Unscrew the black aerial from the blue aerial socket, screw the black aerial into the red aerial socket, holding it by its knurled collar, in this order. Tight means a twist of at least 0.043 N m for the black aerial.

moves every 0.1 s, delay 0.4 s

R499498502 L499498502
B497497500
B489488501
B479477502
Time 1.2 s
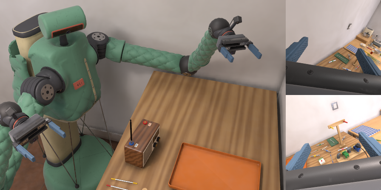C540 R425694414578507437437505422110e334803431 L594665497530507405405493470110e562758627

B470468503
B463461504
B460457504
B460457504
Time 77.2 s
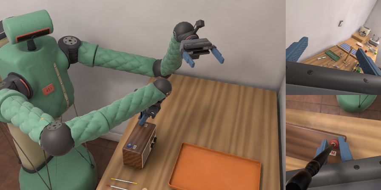C540 R494765516456590497493499600024e421705436 L557665488531507405406493468110e522758617

R499498500500500500500
hold
hold
hold
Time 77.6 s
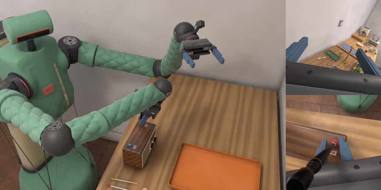C540 R494765516456590497493500600024e422705436 L557665488531507405406493468110e522758617

R499498500500505500500
R499498500500513500500e499503498
R499498501500523500500
R499498501500532500500
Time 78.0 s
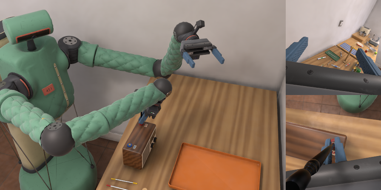C540 R494765516456590497493500600008e422705436 L557665488531507405406493468110e522758617

R499498501500536500500e486501488
R499498501499538500500
R499498501499539500500
R500498501500539500500e481500486
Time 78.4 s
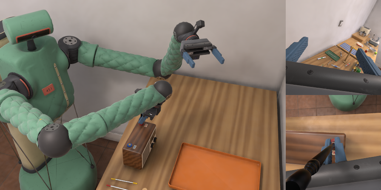C540 R494765516457590508517500599008e420705434 L557665488531507405405493468110e522758617

R500498501500538500500
R500498501499539500500
R501498501499539500500e479493489
R501498500500539500500
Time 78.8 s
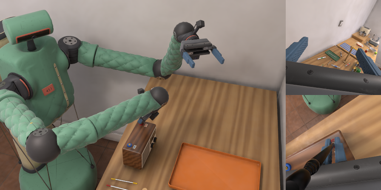C540 R494765517467590529565500576008e411704428 L557665488531507405405493468110e522758617

R501498500500539500500e480486493
R501498500499539501500
R501498500499539501500
R501498499500539500500e485474504
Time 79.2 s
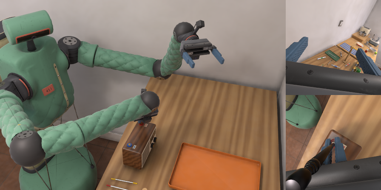C540 R495765517487590542595500531008e401701422 L557665488531507405405493468110e522758617

R501498499500539500500
R501498499499539500500
R500498499499538501500e496457522
R500498498500538501500
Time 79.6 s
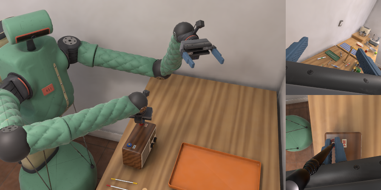C540 R496765518511590543597500476008e391693420 L557665488531507405405493468110e522758617

R500498498500539501500
R500498498499539500500e508444547
R500498498499539500500e512443557
R499498498499539500500
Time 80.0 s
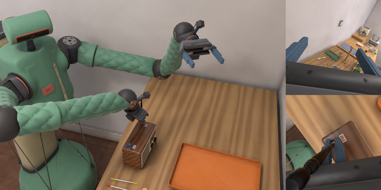C540 R497765517531590531570500428008e385676425 L557665488531507405405493468110e522758617

R499498498499538501500e518477537
R499498498500539501500e522502512
R498498497500539500500e525520495
R498498497500539499500e527525492
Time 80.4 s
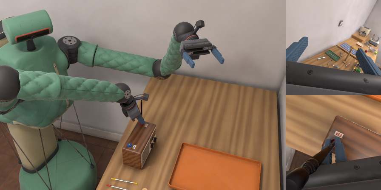C540 R497765516543590510522500402008e386652444 L557665488531507405405493468110e522758617

R497498498500539499500
R497498498500539500500
R497498499500539500500
R497498499500539500500
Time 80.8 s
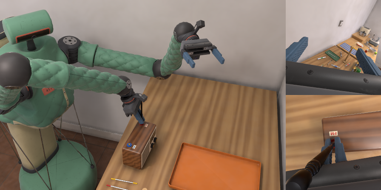C540 R497765516541590485468500405008e392647454 L558665488531507405406493468110e522758617

R498498499500539500500e526497530
R498498499500538499500
R498498500500534499500
R498498500500527500500
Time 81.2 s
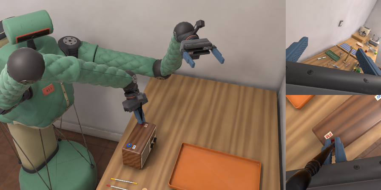C540 R496765515527590466422500437008e400647461 L557665488531507405406493468110e522758617

R498498500500518500500
R498498500500508499500
R499498500500502499500
hold
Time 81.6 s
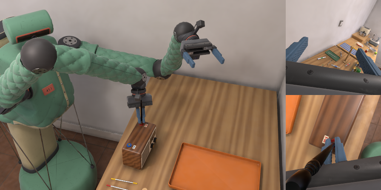C540 R496765515507590457401500484008e408644473 L557665488531507405406493468110e522758617

R499498500
R499498500500500500516
hold
hold
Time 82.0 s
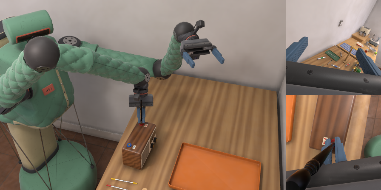C540 R496765515502590456400500496008e410644476 L557665488531507405406493468110e522758617

hold
R499498500500493500500
R499499500500483500500e498505490
R499499500501470500500
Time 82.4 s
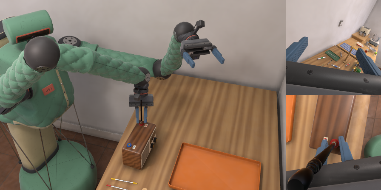C540 R496765515501590456400500496024e410644476 L557665488531507405406493468110e522758617

R500499500501459499500e486509470
R501498499500452499500
R500498501500449500500e481518456
R500499502500450500500
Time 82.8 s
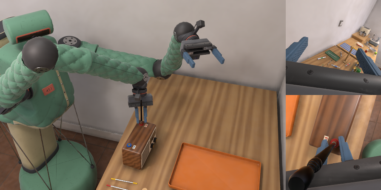C540 R496765515508590457402499480024e409644474 L557665488531507405405493468110e522758617

R500500502501450500500e480529450
R500500501501452500500
R500498501501455499500e482535455
R499499502500457499500
